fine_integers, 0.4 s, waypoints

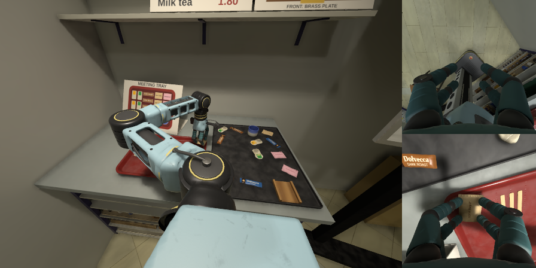R 129 -638 861, -1 -1 -100, 27 96 -2, 26, tips 19 -18 131, 19 24 130, -19 22 130, -19 -20 130. L 265 288 1070, 0 1 -100, 71 -70 0, 40, tips 19 28 131, 19 -28 131, -19 -28 131, -19 28 131. Base. Head -83 37. Camera 62 -87 1314, 10 -79 -60, -99 -12 0
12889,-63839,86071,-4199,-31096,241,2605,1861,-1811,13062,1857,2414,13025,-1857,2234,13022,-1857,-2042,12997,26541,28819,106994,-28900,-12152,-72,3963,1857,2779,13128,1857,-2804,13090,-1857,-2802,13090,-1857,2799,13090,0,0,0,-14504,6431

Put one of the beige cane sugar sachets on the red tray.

22167,-59907,84519,518,-31418,58,1136,1853,-1476,12955,1857,1912,12909,-1857,1815,12921,-1857,-1791,12928,26504,28844,107003,-28928,-12165,-56,3981,1857,2765,13125,1857,-2828,13149,-1857,-2825,13150,-1857,2823,13149,1,-23,10,-14451,6443
